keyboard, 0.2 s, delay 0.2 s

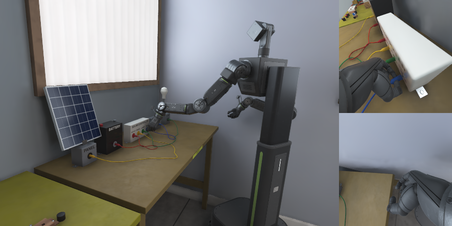R 495 350 1656, -90 43 -7, 27 68 68, 12, tips 14 22 90, 14 57 91, 5 37 62, -8 34 55, -18 32 50. L -133 443 1443, -28 88 38, 39 -26 88, 1, tips 15 -29 90, 16 -47 92, 5 -38 52, -9 -37 47, -19 -35 43. Base. Camera 477, 1 21 98, 100 -4 0

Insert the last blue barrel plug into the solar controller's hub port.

R> d1 s1 L> x1
